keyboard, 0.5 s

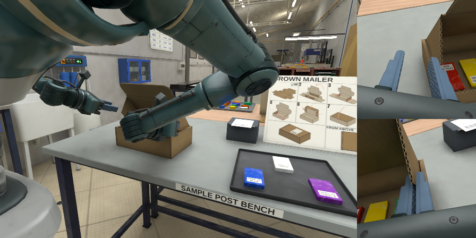R -10 191 662, 48 20 85, 87 2 -50, 2. L -258 147 760, 54 34 77, 72 28 -63, 35. Base. Camera 1157, 0 25 97, 100 0 0

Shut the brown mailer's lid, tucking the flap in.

R> x2 L> d11 r48 w20 i3 e10 j17 z13
